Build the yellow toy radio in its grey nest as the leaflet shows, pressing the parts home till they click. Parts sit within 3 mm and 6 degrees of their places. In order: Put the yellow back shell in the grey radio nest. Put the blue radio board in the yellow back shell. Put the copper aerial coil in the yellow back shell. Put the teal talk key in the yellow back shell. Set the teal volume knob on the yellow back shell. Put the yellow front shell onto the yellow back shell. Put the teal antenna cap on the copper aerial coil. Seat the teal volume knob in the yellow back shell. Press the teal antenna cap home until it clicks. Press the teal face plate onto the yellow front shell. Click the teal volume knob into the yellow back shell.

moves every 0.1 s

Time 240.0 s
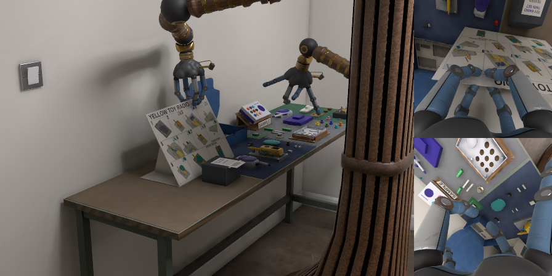C516 R595645894479593532443515419033t500473663i646500658m500525663r354500657e688610810 L482631834512599495536491407026t500523678i523502678m500477678r476499678e474528739

Rt500505495i497500503m500486492r503500503 Lt500519501i519498501m500481501r481501500
Rt500504498i499500500m500497498r501500500 Lt500518501i519499501m500481501r483500501
Rt500509496i497500503m500493496r503500503 Lt500517500i519499500m500481500r484500501
Rt500500503i502500498m500508505r498500498 Lt500512500i512500500m500488500
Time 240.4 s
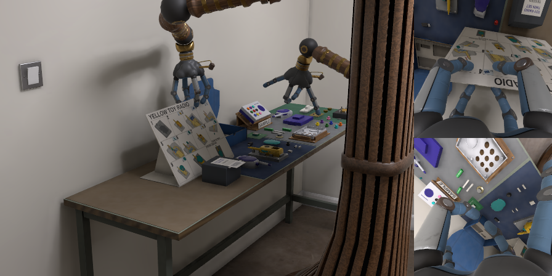C516 R595645894479593532443515419020t500478660i644500659m500517658r356500659e688610810 L482631834512599495536491407072t500546679i546500679m500454679r455500679e474528739

hold
Rm500507504
Li501500500m500499500
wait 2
L500498499
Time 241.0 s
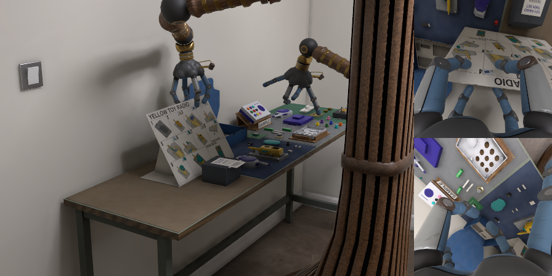C516 R595645894479593532443515419030t500476663i646500658m500525663r354500657e688610810 L482631834512599495536491407080t500550679i549500679m500450679r450500679e474528739

L498494501
L495489502
L494485503e500491505
L493483504e500490506
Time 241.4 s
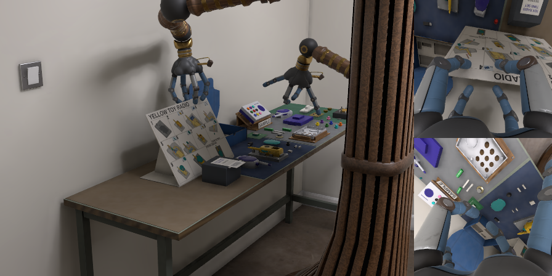C516 R595645894479593532443515419030t500476663i646500658m500525663r354500657e688609810 L480627835512599495536491407080t500550679i550500679m500450679r450500679e474526739

L494484504e500493506
L496488503e500495505
L497492501
hold
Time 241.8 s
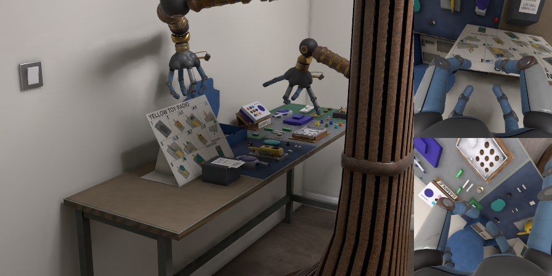C516 R595645894479593532443515419030t500476663i646500658m500525663r354500657e688609810 L478622837512599495536491407080t500550679i550500679m500450679r450500679e474523741

hold
hold
L501500499
hold
L501500499
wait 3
Ri500500499
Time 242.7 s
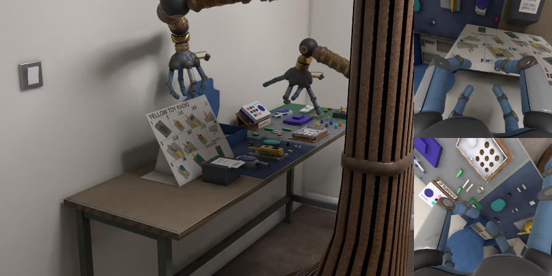C516 R595645894479593532443515419030t500476663i646500658m500525663r354500657e688609810 L478622837512599495536491407080t500550679i550500679m500450679r450500679e474523741

Ri483500512
Ri482500513
Ri481500512
Ri480500511
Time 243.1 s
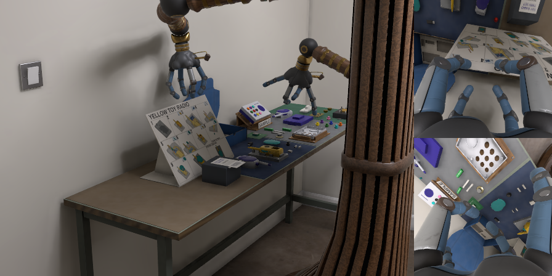C516 R595645894479593532443515419030t500475663i626500671m500525663r354500657e688609810 L478622837512599495536491407080t500550679i550500679m500450679r450500679e474523741

Ri480500510
Ri479500508
Ri479500507
Ri479500506
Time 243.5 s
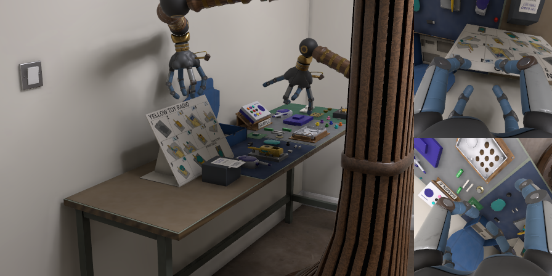C516 R595645894479593532443515419030t500475663i600500682m500525663r354500657e688609810 L478622837512599495536491407080t500550679i550500679m500450679r450500679e474523741

Ri479500504
Ri478500503
Ri478500502
Ri478500500 L501498499
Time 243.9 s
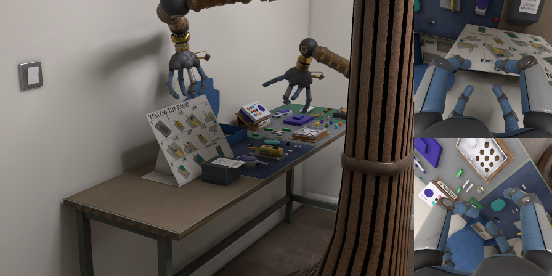C516 R595645894479593532443515419030t500475663i573500686m500525663r354500657e688609810 L478622837512599495536491407080t500550679i550500679m500450679r450500679e474523741

Ri479500499 L501493498
Ri479500498 L501487496501500502500
Ri479500497 L503488487504501505500
Ri479500495 L507493476506503508500
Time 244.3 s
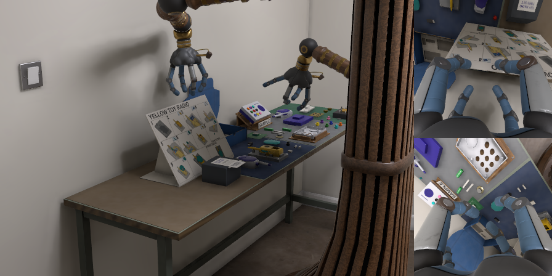C516 R595645895479593531443515419030t500475663i546500683m500525663r354500657e688609810 L479618834506600498535496407080t500550679i550500679m500450679r450500679e472520736

Ri480500494 L509497463508504511500e491488454
Ri480500493 L510499456510505514500e492486445
Ri481500492 L512502449511506515500e496492441
Ri482500491 L514504443510506515500e500496436
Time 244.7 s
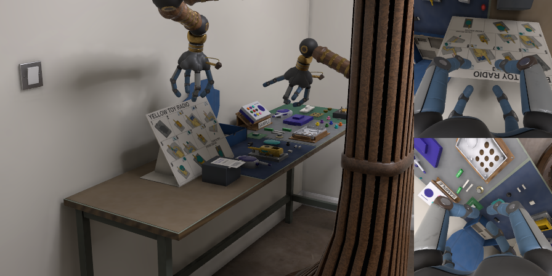C516 R595645894479593531443515419029t500476663i522500674m500525663r354500657e688610810 L482619814485598514526518405080t500550679i550500679m500450679r450500679e469515713

Ri482500490 L515507440508506514500e504500438
Ri483500489 L514510440506506512500e508504441
Ri484500488 L512514442503506509500e511506448
Ri485500487 L511518444499506507500e511504455
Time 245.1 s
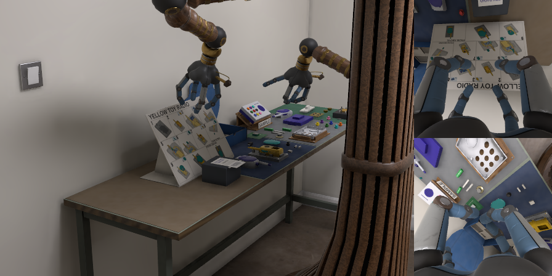C516 R595645894479593532443515419030t500476663i501500661m500525663r354500657e688610810 L487624789471593524513529405080t500550679i550500679m500450679r450500679e472516686

Ri486500486 L511521445496506505500e511502464
Ri487500486 L510523446493506503500e509497470
Ri488500485 L510523446492506502500e509496475
Ri489500485 L510522446492506502500e509494475
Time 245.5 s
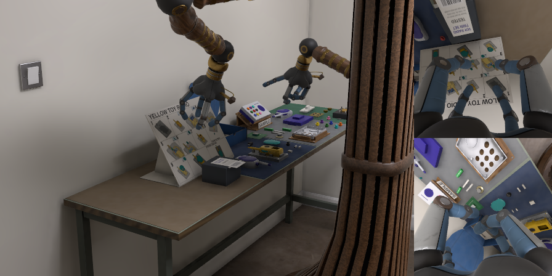C516 R595645894479593532443515419030t500475663i485500643m500525663r354500657e688610810 L491634764468593519503521402080t500550679i550500679m500450679r450500679e477516671

Ri490500484 L511521445491506501500e510496477
Ri491500484 L511521445490507501500e516506469
Ri493500485 L512521445490507501500e527520456
Ri496500488 L513519445490506500500e537526447
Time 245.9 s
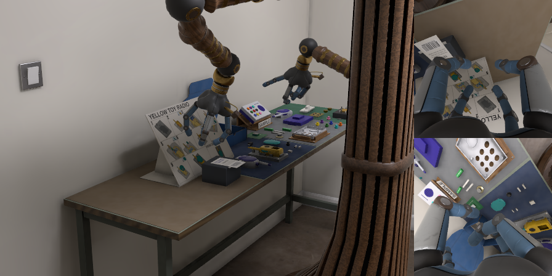C516 R595645894479593531443515419029t500476663i474500623m500525663r354500657e688610811 L495643740468594509492507401080t500550679i550500679m500450679r450500679e485519654

Ri499500491 L513517447491505501500e541525449
Ri500500493 L513516451493504502500e547524450
Ri501500494 L511512461495503502500e545520458
L508508473497502503500e543520466
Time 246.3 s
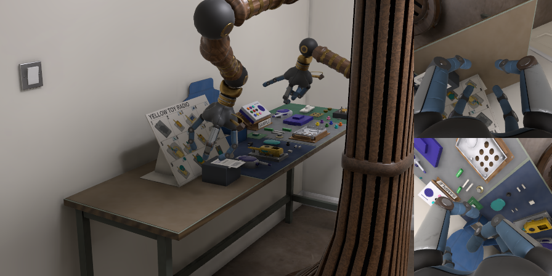C516 R595645894479593532443515419030t500476663i474500614m500525663r354500657e688610811 L499650720466594503485498401080t500550679i550500679m500450679r450500679e505529632

Ri500500498 L505504486498501502500e532518478
L502501496e515510491
hold
hold
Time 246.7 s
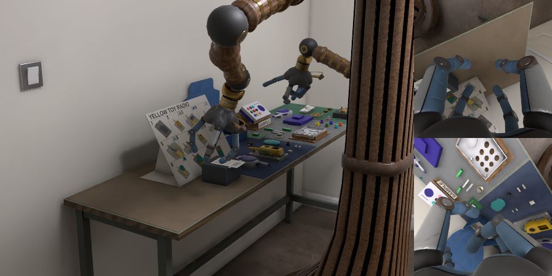C516 R595645894480593532443515419030t500475663i474500613m500525663r354500657e688610811 L500651718465594502485497401080t500550679i550500679m500450679r450500679e513533626

hold
hold
hold
L503498500
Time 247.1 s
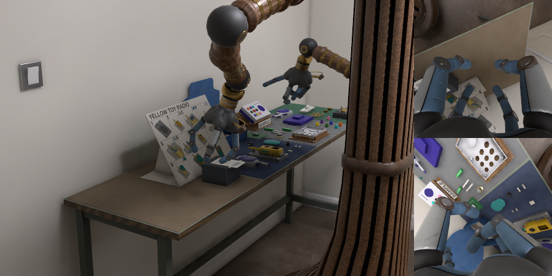C516 R595645894479593532443515419030t500476663i474500613m500525663r354500657e688610811 L500651717465594502485497401080t500550679i550500679m500450679r450500679e513534626

hold
hold
Rr500500499
Rr503500502
Rr518500513
